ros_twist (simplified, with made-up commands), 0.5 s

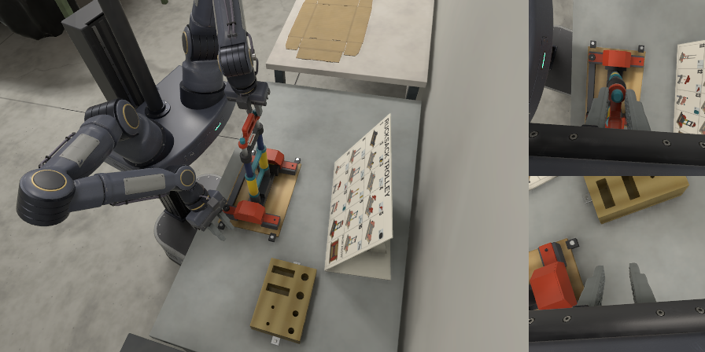R 410 -230 152, 48 0 -88, 0 -100 0, 31. L 345 65 352, -6 25 -97, 97 26 0, 21. Base. Camera 855 -544 1095, -39 46 -80, 84 54 -10

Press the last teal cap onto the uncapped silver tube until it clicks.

right_twist: {linear: {x: 0.000, y: 0.000, z: 0.000}, angular: {x: 0.00, y: 0.00, z: 0.00}}
right_gripper: {position: 0.031}
left_twist: {linear: {x: 0.002, y: -0.007, z: 0.031}, angular: {x: 0.01, y: 0.00, z: 0.00}}
left_gripper: {position: 0.069}
cmd_vel: {linear: {x: 0.000, y: 0.000}, angular: {z: 0.000}}
